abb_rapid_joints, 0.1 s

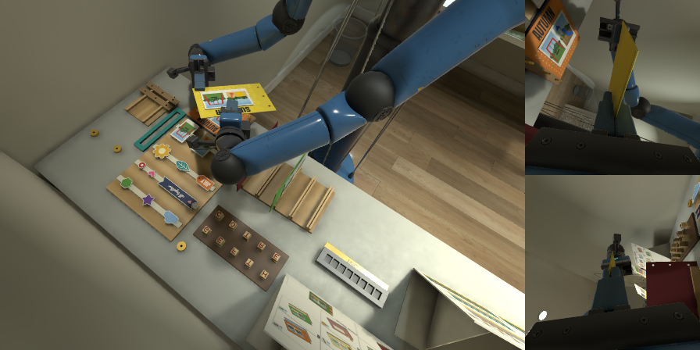R joints 46 2 65 -77 103 -23, 442 -283 205, 59 75 29, 22 20 -96, 1. L joints -24 37 40 69 -106 161, 432 -160 229, -68 -68 -27, -21 -18 96, 6. Torso joints 796. Base. Camera 759 201 788, -38 -26 -89, -69 72 8
T_ROB_R: MoveAbsJ [45.7,2.2,64.9,-77.2,103.2,-23.2], vmax, fine, tool0;
T_ROB_R: g_MoveTo 0.8;
T_ROB_L: MoveAbsJ [-24.0,37.4,40.3,69.2,-106.3,160.6], vmax, fine, tool0;
T_ROB_L: g_MoveTo 5.8;
Set_torso [795.8];
Set_base [0.0,0.0,0.0];

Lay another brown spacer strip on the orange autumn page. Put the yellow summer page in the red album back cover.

T_ROB_R: MoveAbsJ [45.7,2.3,64.9,-77.2,103.3,-23.2], vmax, fine, tool0;
T_ROB_R: g_MoveTo 0.0;
T_ROB_L: MoveAbsJ [-24.1,37.5,40.0,69.2,-106.2,160.4], vmax, fine, tool0;
T_ROB_L: g_MoveTo 35.8;
Set_base [0.1,0.1,0.0];
